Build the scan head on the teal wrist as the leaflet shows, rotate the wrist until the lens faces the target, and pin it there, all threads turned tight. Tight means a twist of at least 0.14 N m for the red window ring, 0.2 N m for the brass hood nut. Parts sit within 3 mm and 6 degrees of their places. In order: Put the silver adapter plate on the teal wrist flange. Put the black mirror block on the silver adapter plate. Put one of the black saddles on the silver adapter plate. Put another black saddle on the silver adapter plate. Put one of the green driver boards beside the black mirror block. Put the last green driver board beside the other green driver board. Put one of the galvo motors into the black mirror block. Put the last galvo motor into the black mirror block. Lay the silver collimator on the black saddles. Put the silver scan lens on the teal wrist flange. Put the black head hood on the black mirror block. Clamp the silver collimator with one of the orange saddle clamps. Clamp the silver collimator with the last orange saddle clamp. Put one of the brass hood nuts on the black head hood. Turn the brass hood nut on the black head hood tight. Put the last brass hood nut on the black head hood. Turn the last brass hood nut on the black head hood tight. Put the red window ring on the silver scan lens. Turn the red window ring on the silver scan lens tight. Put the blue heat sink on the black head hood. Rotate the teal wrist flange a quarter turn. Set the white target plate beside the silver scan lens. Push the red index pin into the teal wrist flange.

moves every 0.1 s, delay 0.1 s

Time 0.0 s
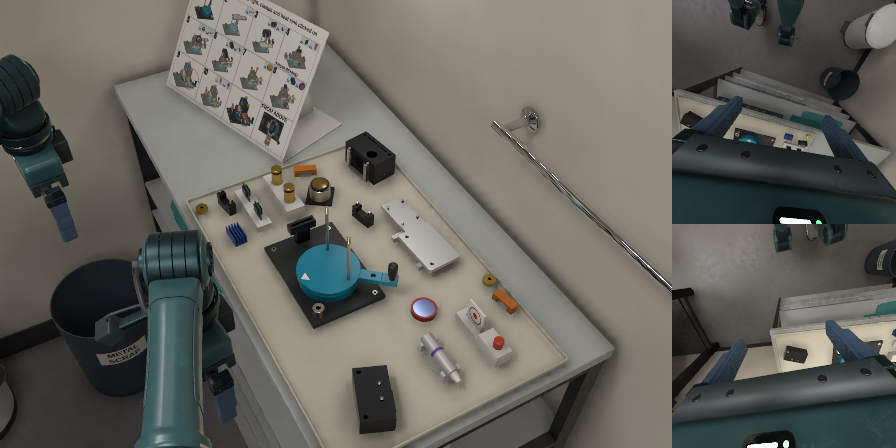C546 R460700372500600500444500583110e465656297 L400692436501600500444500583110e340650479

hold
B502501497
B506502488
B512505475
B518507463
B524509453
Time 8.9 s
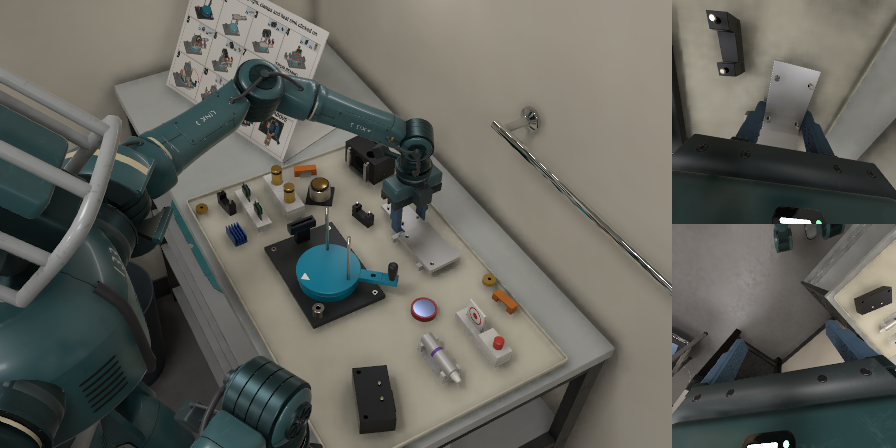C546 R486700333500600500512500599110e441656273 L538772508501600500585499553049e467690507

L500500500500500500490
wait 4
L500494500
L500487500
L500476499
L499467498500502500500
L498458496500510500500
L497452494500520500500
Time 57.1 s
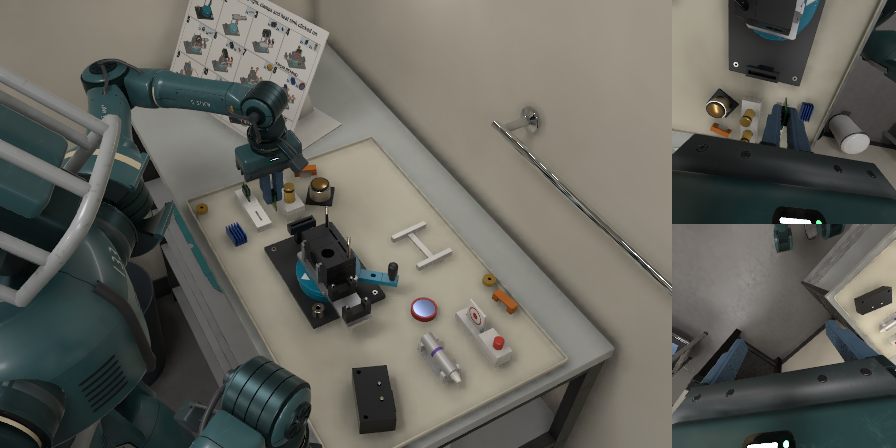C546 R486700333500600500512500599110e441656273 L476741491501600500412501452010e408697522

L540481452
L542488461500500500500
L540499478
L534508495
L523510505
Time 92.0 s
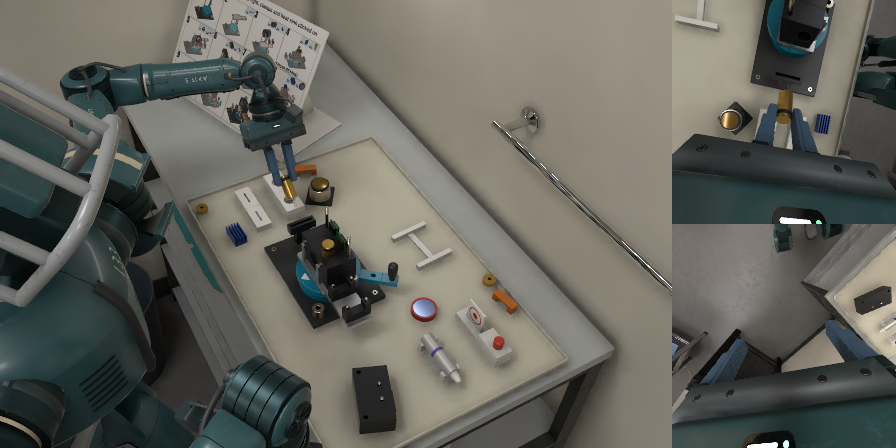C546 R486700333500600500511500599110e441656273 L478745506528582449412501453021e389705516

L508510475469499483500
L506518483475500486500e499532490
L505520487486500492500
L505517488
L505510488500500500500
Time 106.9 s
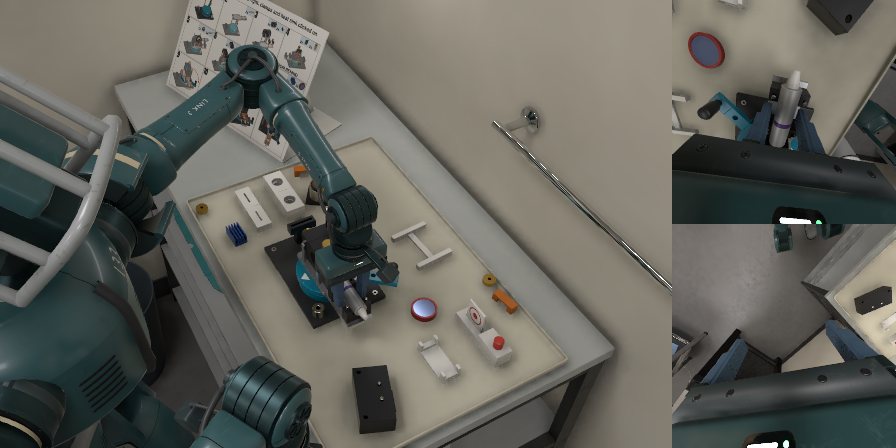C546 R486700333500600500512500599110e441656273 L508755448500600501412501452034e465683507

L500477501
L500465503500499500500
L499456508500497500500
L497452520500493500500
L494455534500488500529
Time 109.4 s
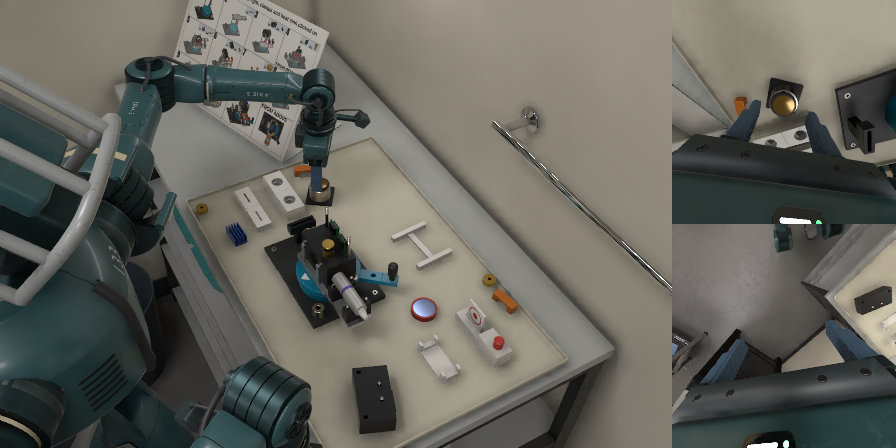C546 R486700333500600500512500599110e441656273 L492760529500600500490500401063e418699523

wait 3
L501504500500500499500
L501509500
L500515500499500499500
L500518500
L500518501
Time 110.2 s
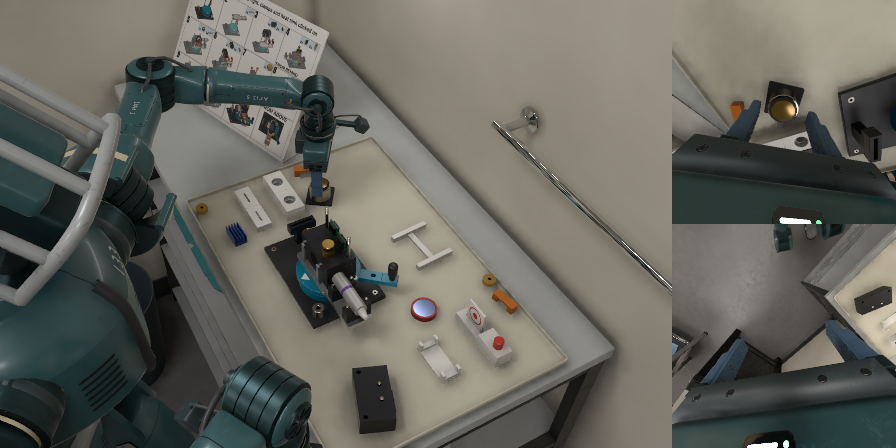C546 R486700333500600500512500599110e441655273 L493766529501600500490500401063e418699523

L501515500
L500510500
L499506500
L500503500
hold
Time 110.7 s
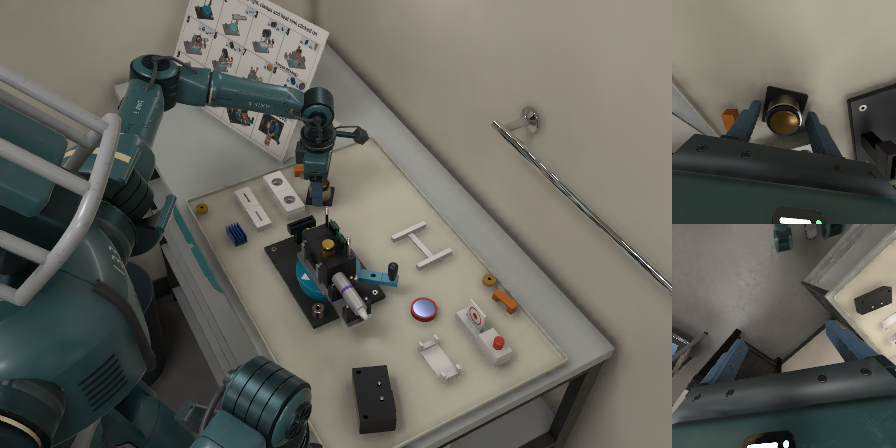C546 R486700333500600500512500599110e441655273 L493771529501600499490500401063e419698523

hold
L500500500500500500460
L500500500500500500460
L500500500500500500460
L500500500500500500460
L500500500500500500460
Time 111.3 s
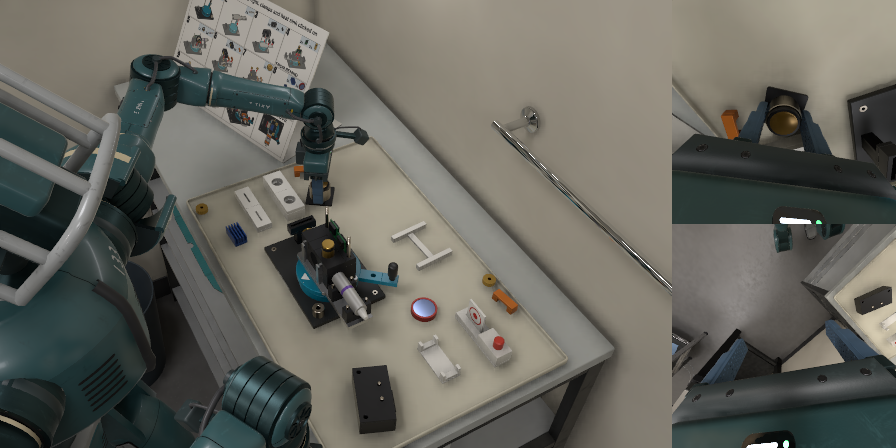C546 R486700333500600500512500599110e441655273 L493771529501600499490500401043e420698523

L500500500500500500490
L500500500500500500490
L500500500500500500490
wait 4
L500494500
L500487500
L500479499500501500500
L499473498500504500500
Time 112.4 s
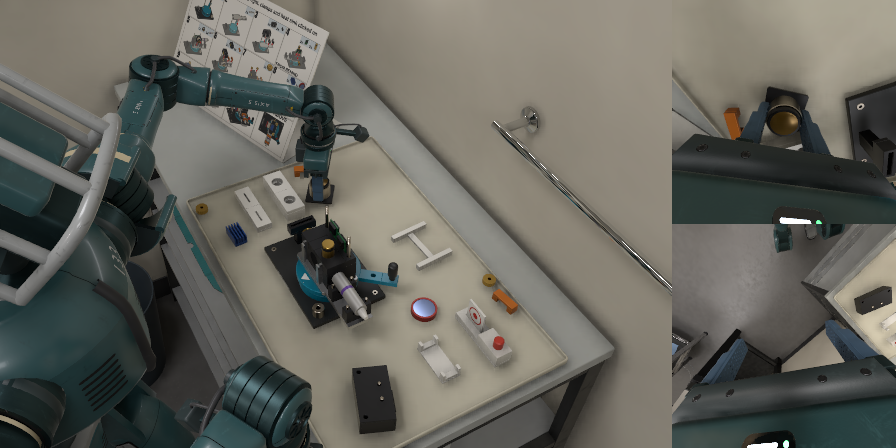C546 R486700333500600500512500599110e441655273 L493768529501600499490500401043e418699523

L498467496500516500500
L495465493500528501500
L491469488500534501500
L487476483500535501500e489506499
L484484479501533501500
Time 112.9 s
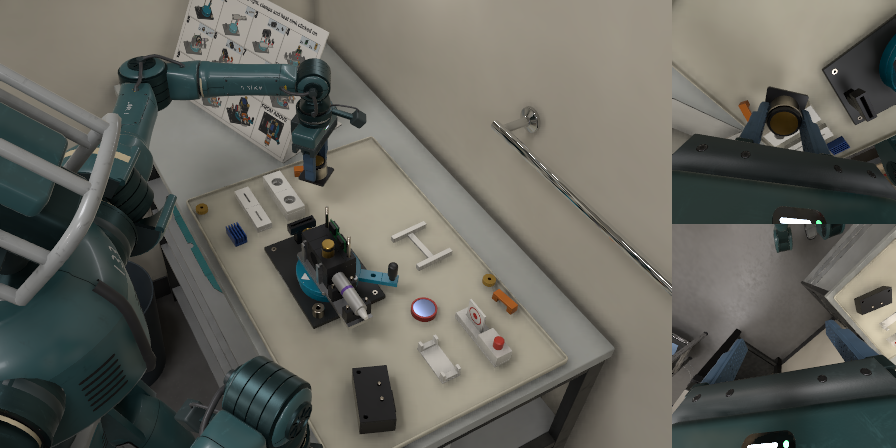C546 R486700333499600500512500599110e441656273 L490751525501600500449500414043e413700522

L483490478501529501500
L486494482500520501500
L491496488499512500500
L496498494
L499500498500501500500
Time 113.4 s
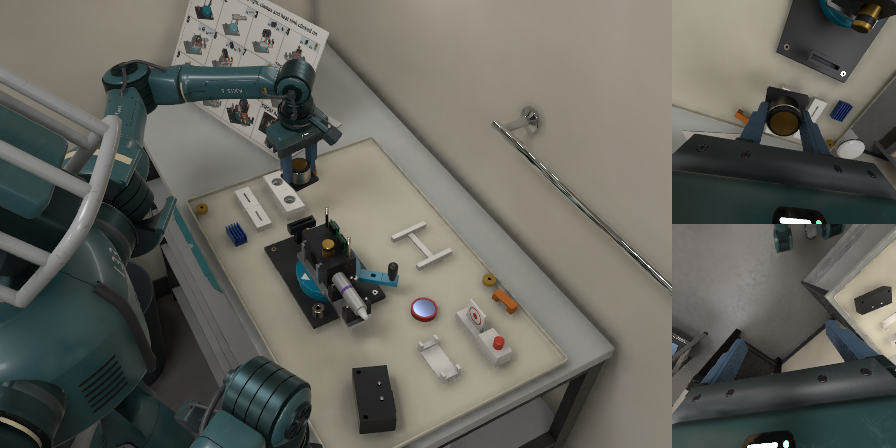C546 R486700333500600500511500599110e441656273 L483747516500600501419501441043e408702522

hold
hold
hold
B500497502
B500492504
B500487507
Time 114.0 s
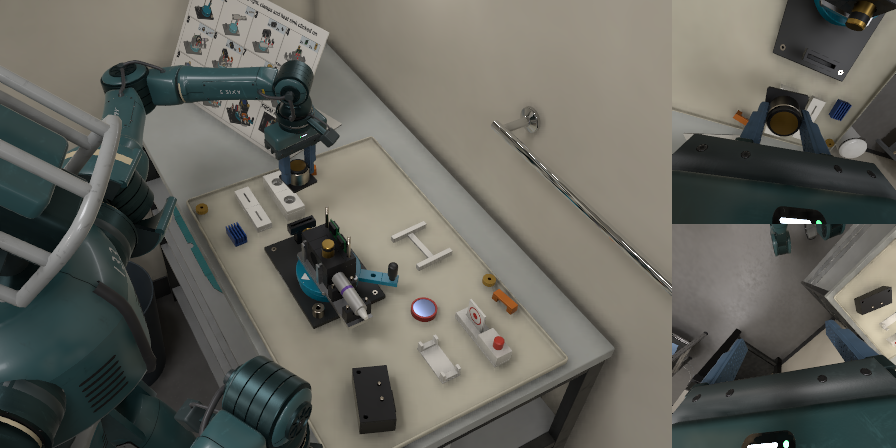C546 R486700332500600500511500599110e442656272 L482747515500600501419501441043e407701520

B500482509
B501477512
B501473514
B501470516
B501467517
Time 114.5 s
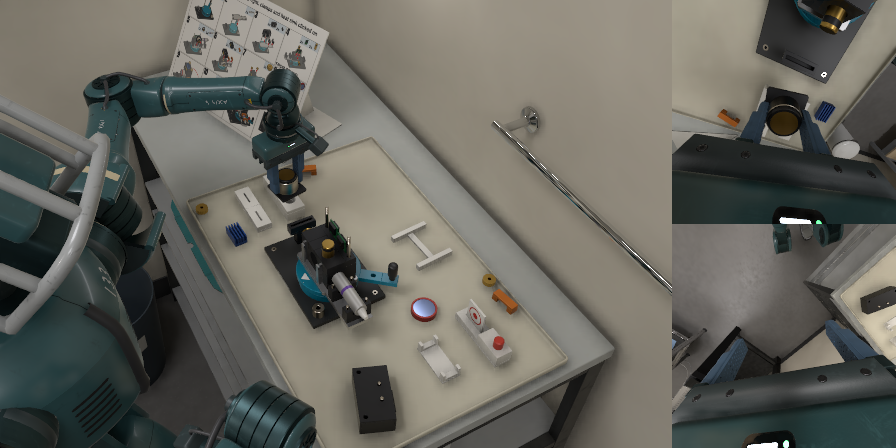C546 R487700325500600500507500600110e445656264 L476747508500600501422501438043e402701511

B501465518
B501465519
B501465519
B501465518
B501466517
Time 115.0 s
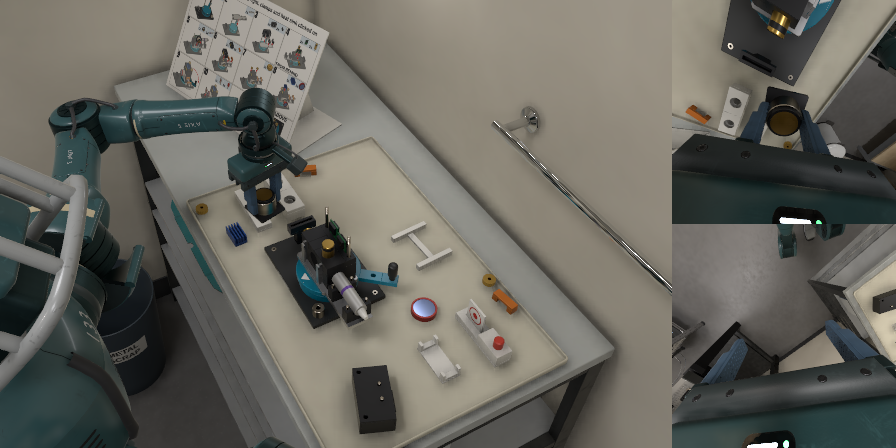C546 R491700311500600500500500600110e454656245 L466747493500600501427501432043e390701488

B501469517
B500472515
B500476513
B500480510
B501485508
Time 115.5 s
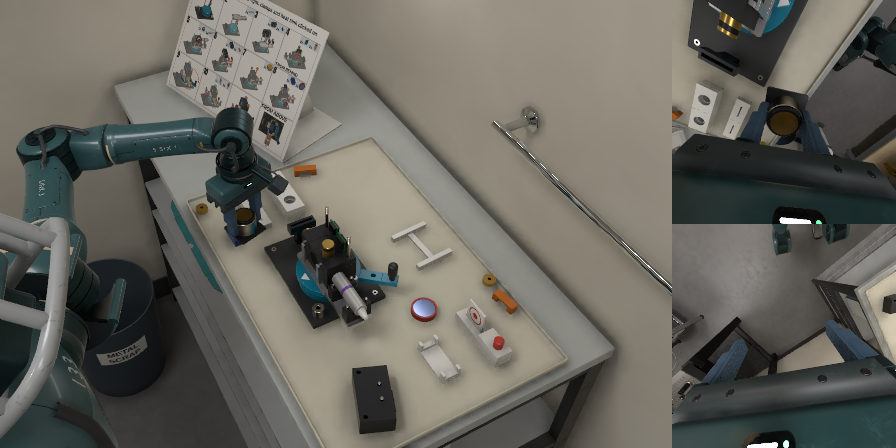C546 R494700301500600500494500600110e460656234 L458747481500600501431501428043e384701473

B500491505
B500496502
hold
hold
hold
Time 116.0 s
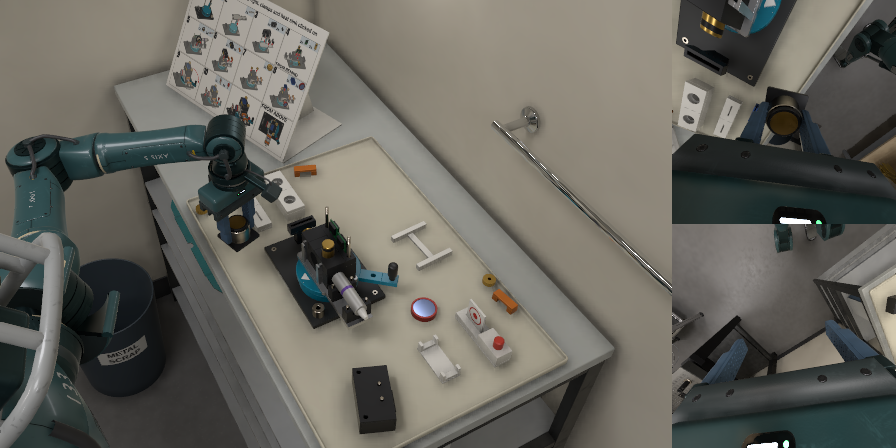C546 R494700299500600500493500600110e461656232 L457747478500600501431501427043e383701470

hold
hold
Le498496500
Le499489501
Le498486501
Le500487501
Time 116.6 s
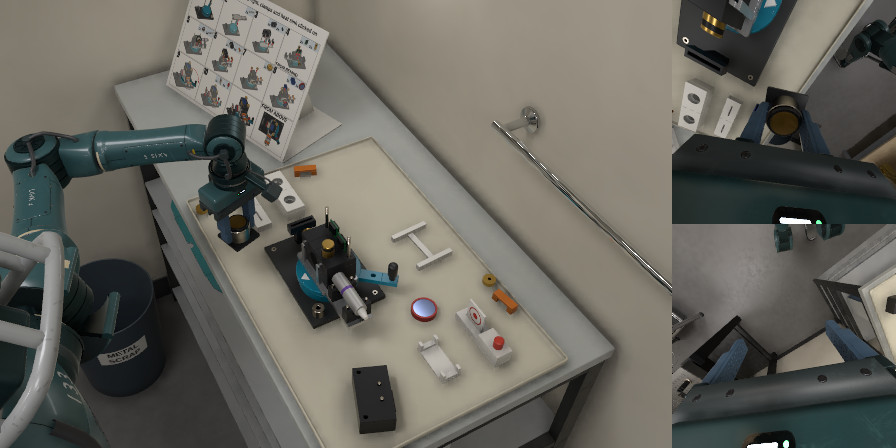C546 R494700299499600500493500600110e461656232 L457747478500600501431501427043e382698470

Le500487501
Le499486501
Le499488501
Re500499500 Le500487500
hold
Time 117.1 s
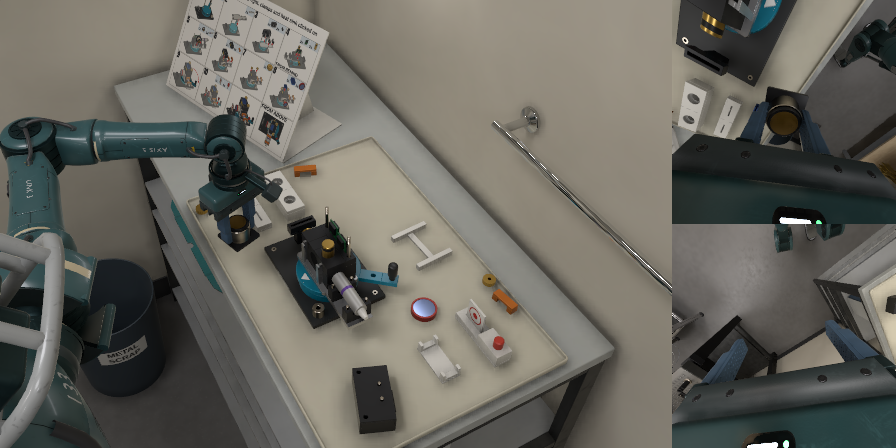C546 R494700299500600500493500600110e461656232 L457747478500600501431501427043e382690470

hold
hold
hold
L503499498499499496500
L506499496498499490500
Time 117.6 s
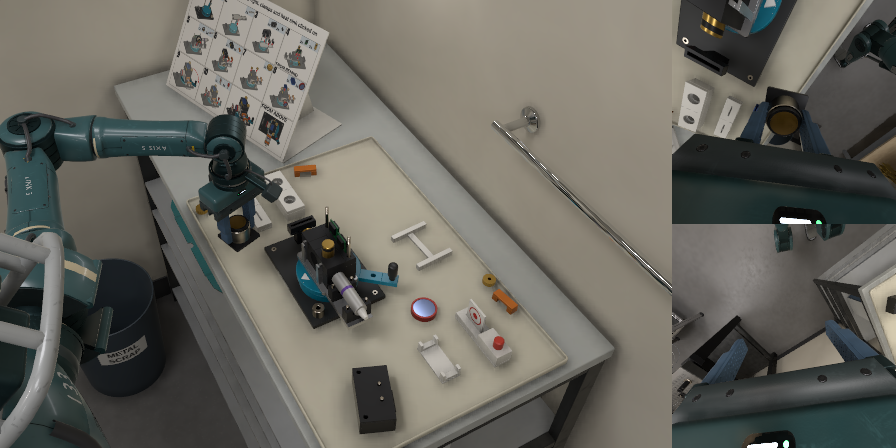C546 R494700299500600500493500600110e461656232 L458747478502600500432502427043e381690470

L511498494496497482500
L516497492495494475500
L519496490493492470500
L520495490491490467500
L519494490490488466500
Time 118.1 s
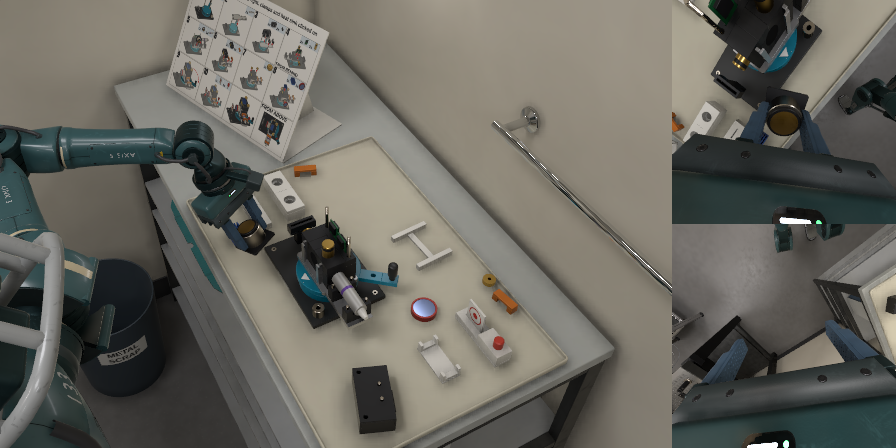C546 R494700299499600500493500600110e461656232 L466746473548587493447522418043e366693463

L518493491490486467500e470525476
L517492492489485467500e475533475
L517491492488485468500e480536475
L516490492488485468500e487532478
L516490492488484469500e491527482
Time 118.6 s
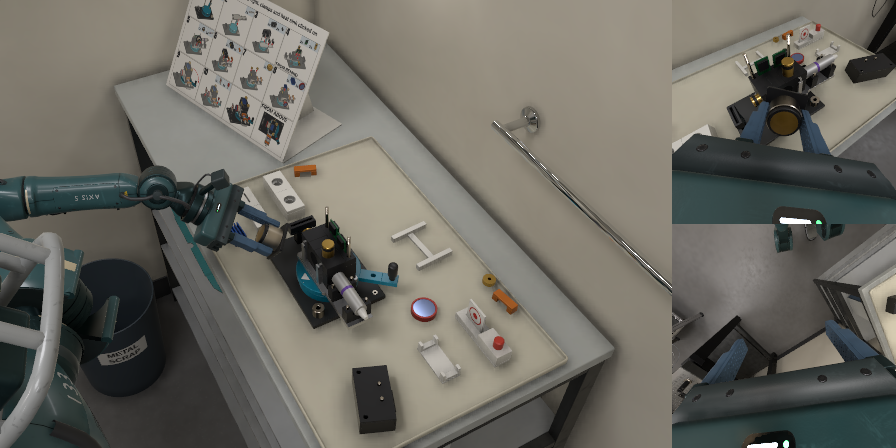C546 R494700299500600500493500600110e461656232 L475742469588547497484525405043e355706452

L514492494487483470500e496537480
L513493496487482472500
L511494496489483479500e507520497
L509495496491485486500e511490519
L507498497492486490500e516485525
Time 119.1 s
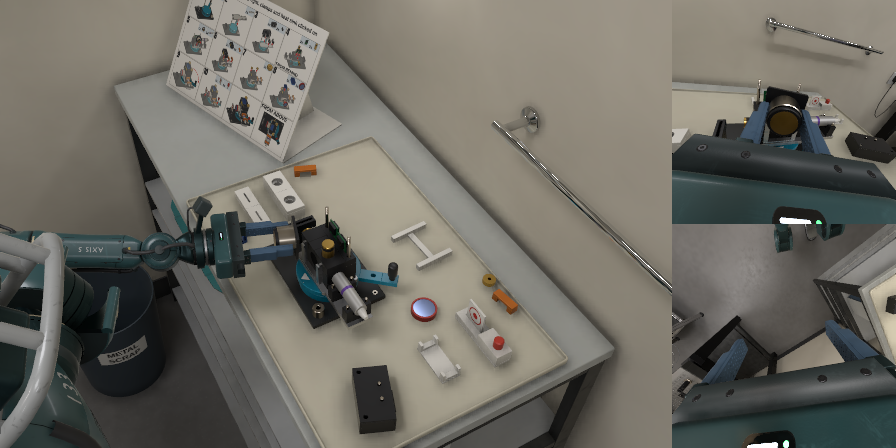C546 R494700299500600500493500600110e461656232 L482738466597501525525499403043e356721447

L503498503496487495500e525464538
L502499501500491499500e543438553
L504501496501494500500e548448544
L506502495501494500500e535479524
L504500498502494501500e524492513
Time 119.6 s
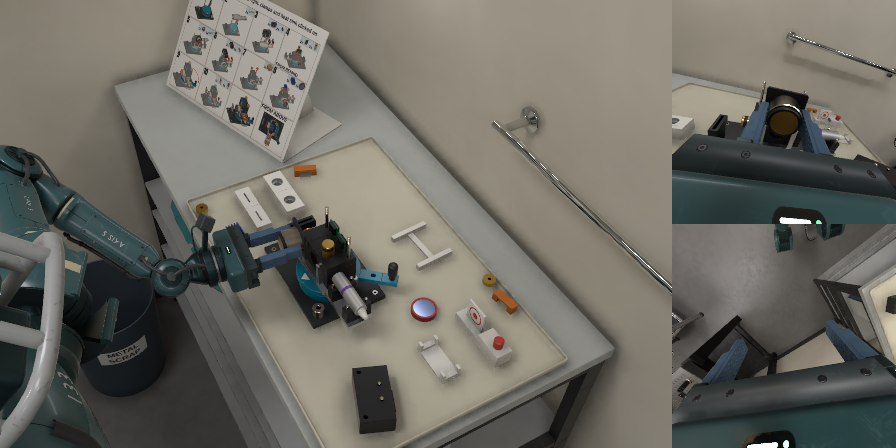C546 R495700299499600500493500600110e461656232 L484738465591498541541495409043e374701466

L503500499502494501500e521496510
L503502498502495502500e522495509
L504503497503497502500
L503503498
L501501500501500501500
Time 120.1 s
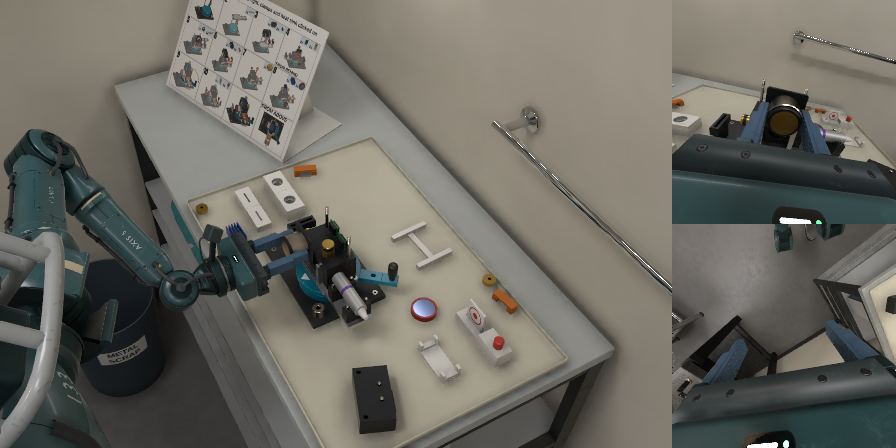C546 R494700299500600500493500600110e461656232 L486740464588499548548500412043e384699471

L500499500
hold
hold
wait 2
L501500501
L503501502500500499500
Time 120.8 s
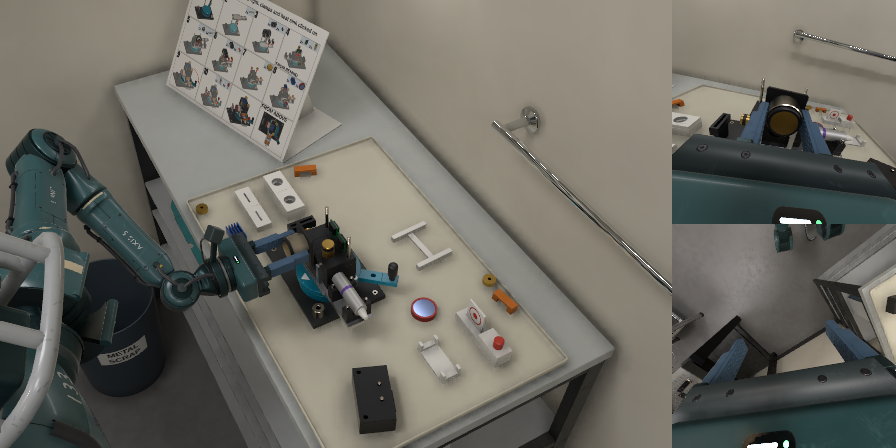C546 R494700299500600500493500600110e461656232 L486740464588500548548501412043e384699471

L504501502e507498503
L505501503499501499500e509495503
L504501503
L504501503
L503502502
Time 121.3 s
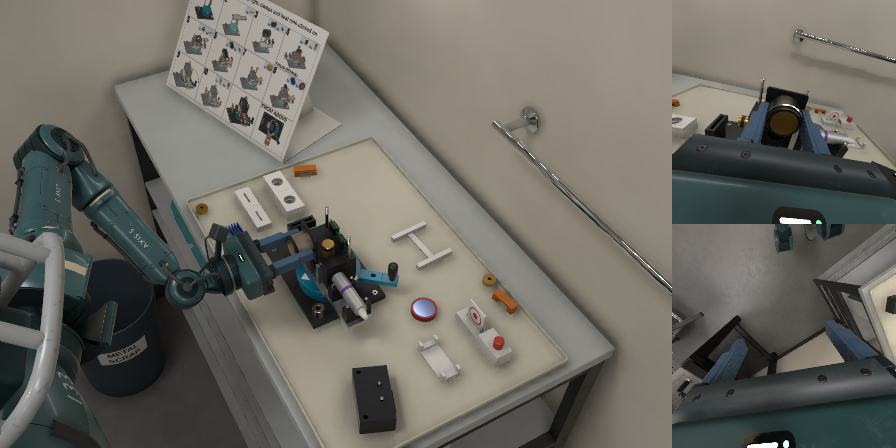C546 R494700299500600500493500600110e461656232 L488740466588499547547499412043e387697472

L502503501e509496503
L500504500e510495503
L500504499e510497502
L500503500e507498502
L500504500e507497502
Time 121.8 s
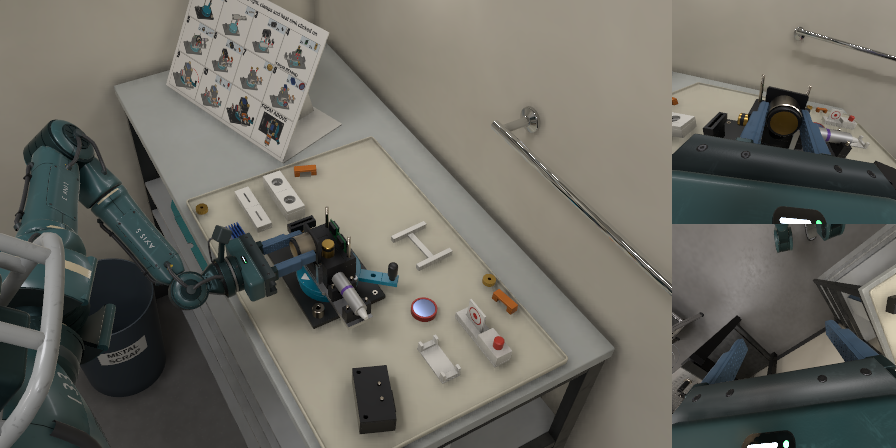C546 R494700299500600500493500600110e461656232 L489742466588499547547499412043e392696473

L500505500
L500504500
L500503500
hold
hold
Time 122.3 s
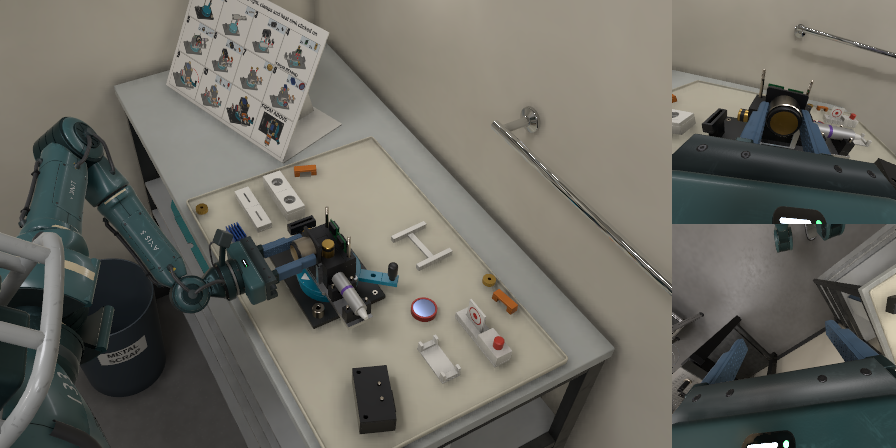C546 R494700299500600500493500600110e461656232 L489745466588499547547499412043e395695474

hold
L500504500
L500510500
L500514499
L500515499
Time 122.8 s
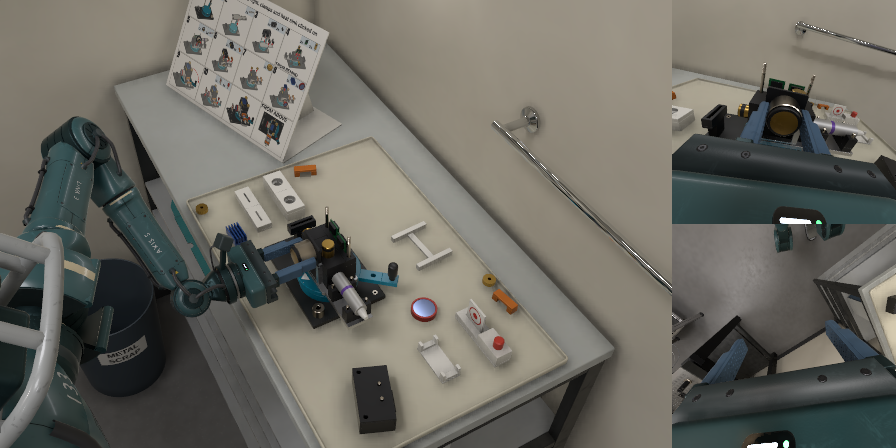C546 R494700299500600500493500600110e461656232 L489748466588499547547499412043e400696474

L500514500
L500511500
L499507500
L500504500
hold
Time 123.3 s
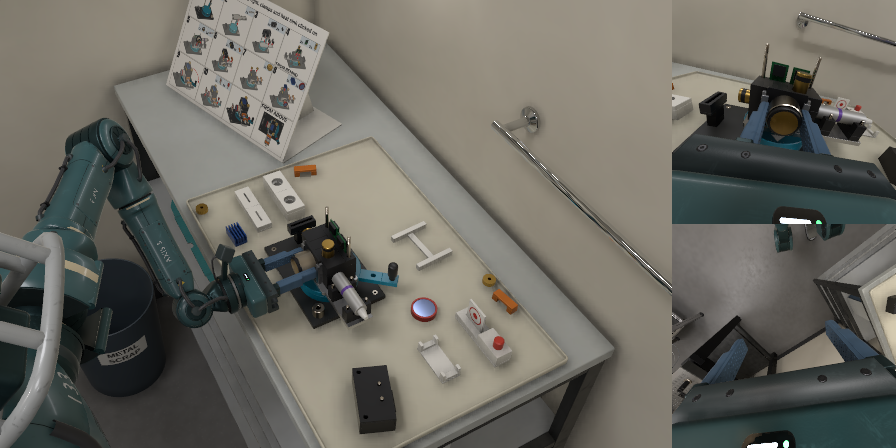C546 R494700299500600500493500600110e461656232 L489753466588499547547499412043e407696475

hold
hold
L500501500
L500500499500500501510
hold
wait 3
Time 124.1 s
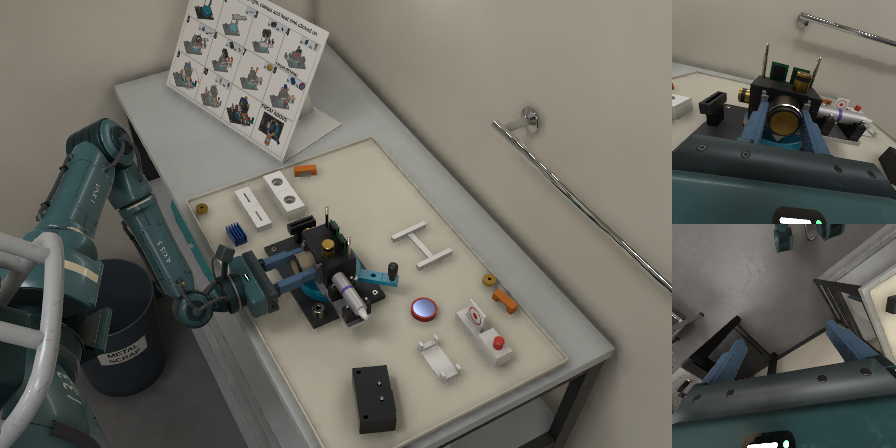C546 R494700299500600500493500600110e461656232 L489753466588499547547499412043e407696475

hold
hold
L498498500
L497495499
L494489497
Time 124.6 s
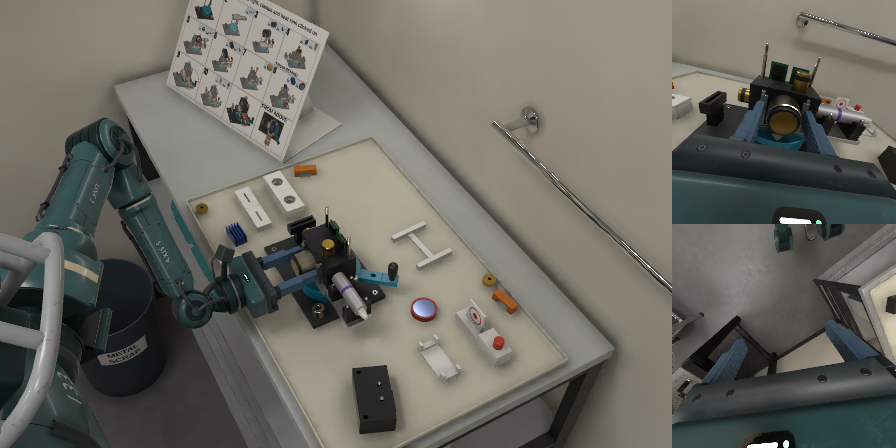C546 R494700299500600500493500600110e461656232 L489753466588499547547499412053e405696475

L492482495499501499500e476495499
Re500500500 L494471496496501497500e469488497
L498462497491503494500e464486494
Re499499500 L503463493483508490500e464487492
L508469487475512487525
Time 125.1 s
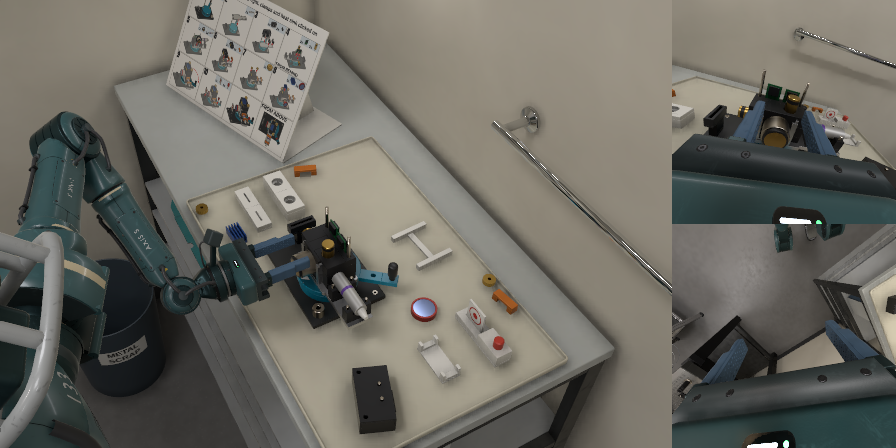C546 R494700299499600500493500600110e461655232 L486738464590498544543487411053e388690472

L513479480471516489500
L516485475471520492500
L517492473472521498500
L516497472473521502500
L516500471473521506500
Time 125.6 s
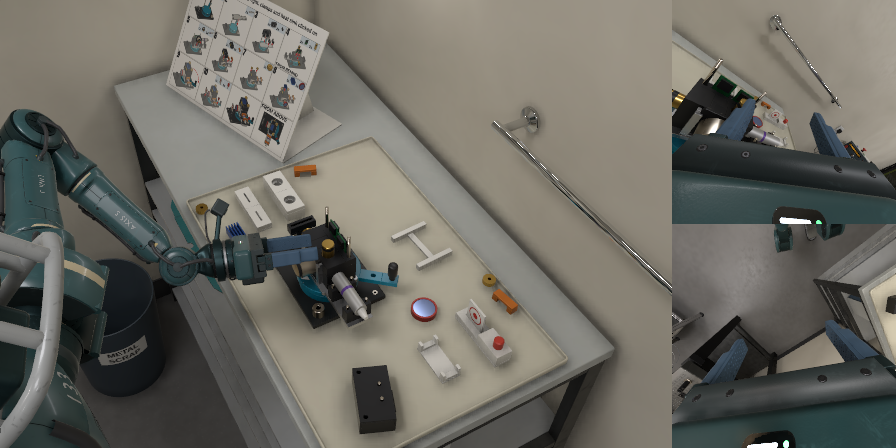C546 R494700299500600500493500600110e461655232 L494729451599502512510437423078e380689470

L516502472473520510500
L514504473474517514500e502508502
L513504474476515516500
L510504479481511514500
L506505488487506512500e502519500
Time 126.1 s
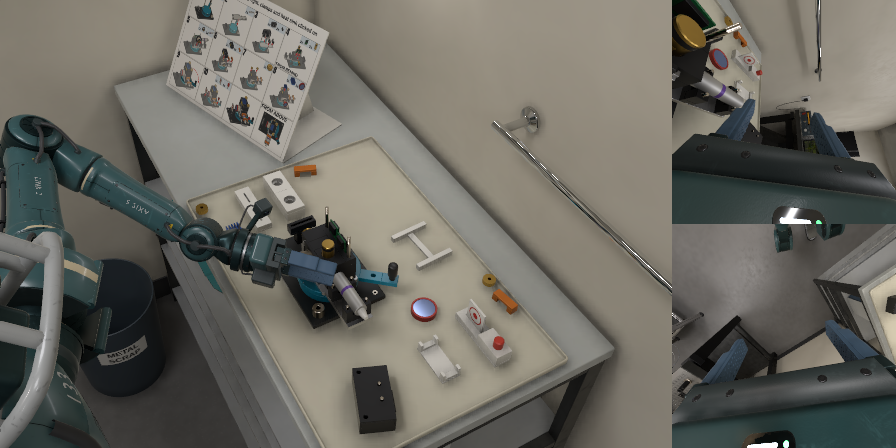C546 R494700299500600500493500600110e461655232 L502730437595520474507410458078e383693471

L505504489490505511500e502524499
L505502488491506510500e505517501
L505503488491506510500
L507505483488507517500
L510506477485508525500
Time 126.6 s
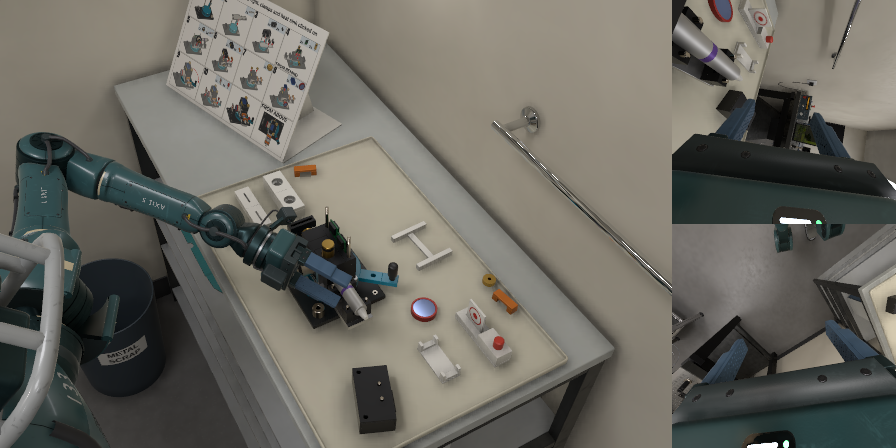C546 R494700299500600500493500600110e461656232 L505732430585533459524406475078e388699472

L511508475486506530500
L511509476490504532500
L510511478496501534500
L510512479502498534500e557482497
L509514481507494533500e559477492
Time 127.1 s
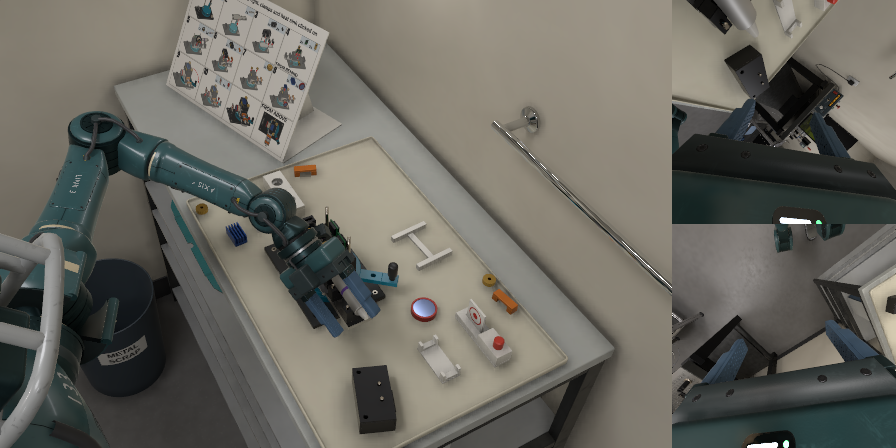C546 R494700299500600500493500600110e461655232 L511737417552566446572432487078e416690474

L509515483512491531500e562474485
L508516486516487529500e560474479
L508517488519485526500e559474472
L506518491521484522500
L505519493522484518500
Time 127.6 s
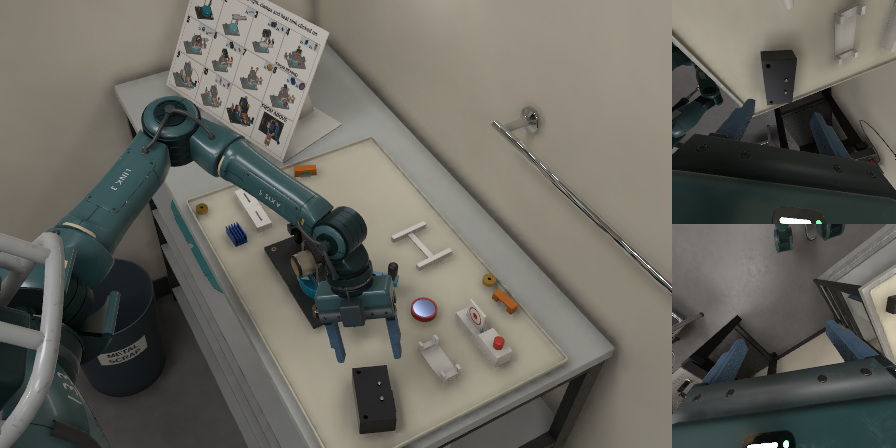C546 R494700299500600500493500600110e461656232 L515746409516596476598483496078e449677461

L504522494517487512500
L503524494511491507500
L502521497505496504500
L501515498
L500508499500500500500
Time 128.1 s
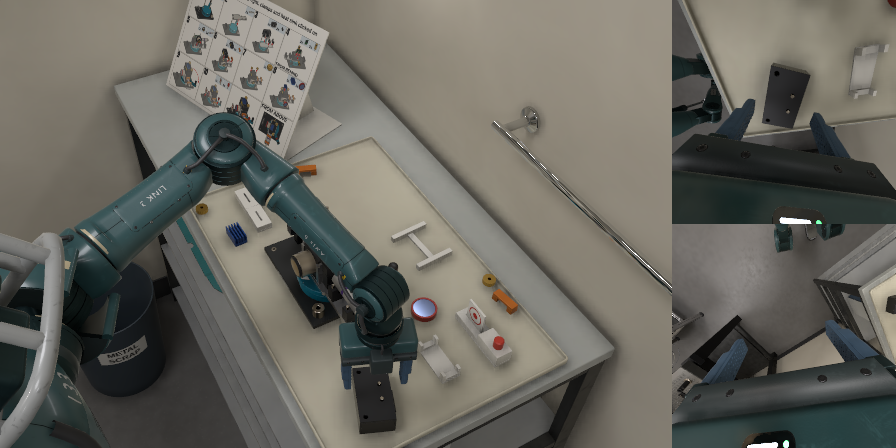C546 R494700299500600500493500600110e461656232 L517757406501600500599500512078e462676450

hold
hold
hold
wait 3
L499505500
L499510500
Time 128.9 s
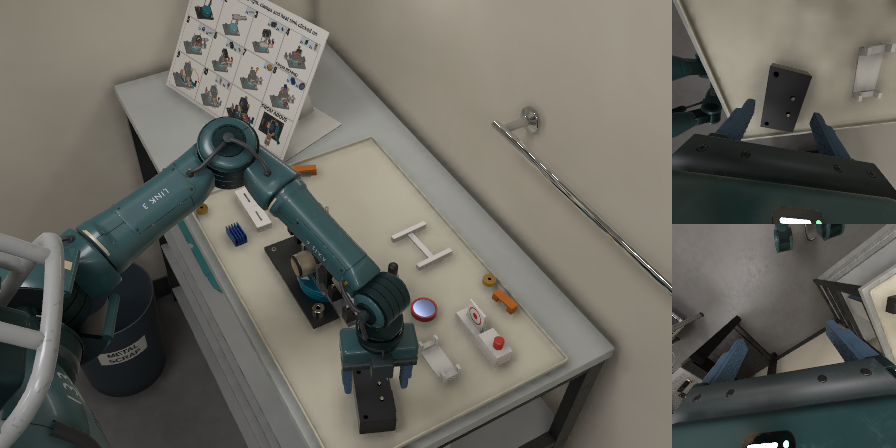C546 R494700299500600500493500600110e461656232 L517759406501600500599499512078e462677450

L498516500
L499520500
L499520500
L500516500501500499500
L500511499
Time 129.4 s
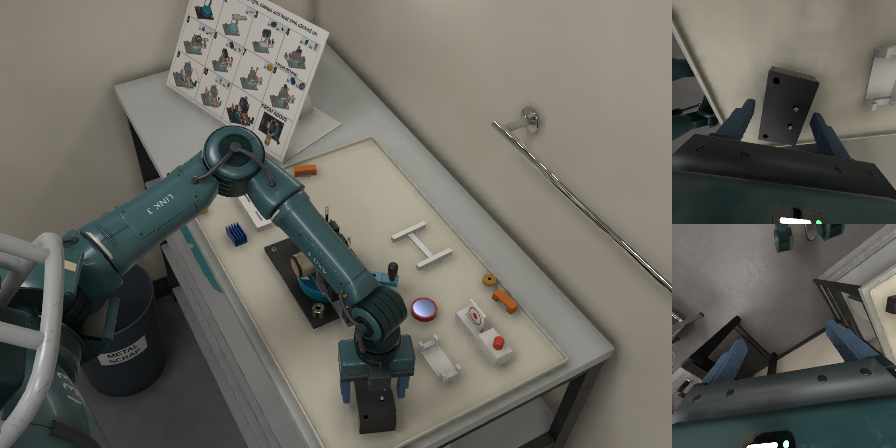C546 R494700299500600500493500600110e461656232 L517768406501600500599499512078e464681449

L500507499500500500500
L500503500
hold
L500500500500500500460
L500500500500500500460
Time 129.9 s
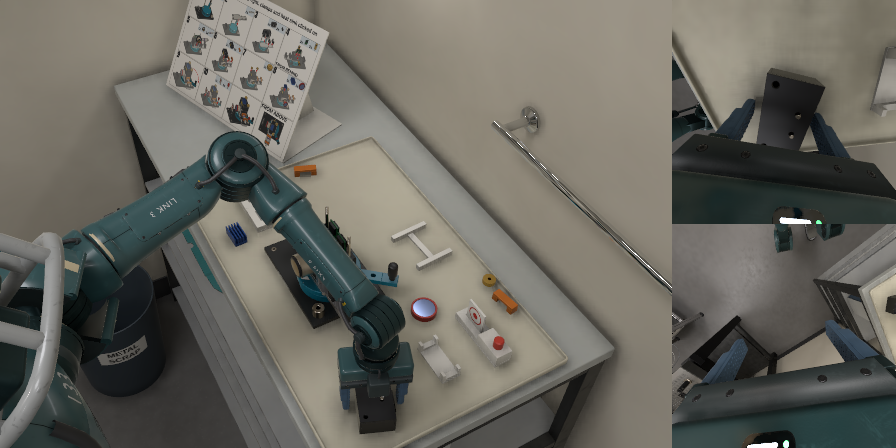C546 R494700299500600500493500600110e461656232 L517771406501600500599499512078e465682449

L500500500500500500460
L500500500500500500460
L500500500500500500460
L500500500500500500490
L500500500500500500490
L500500500500500500490
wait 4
L500494500
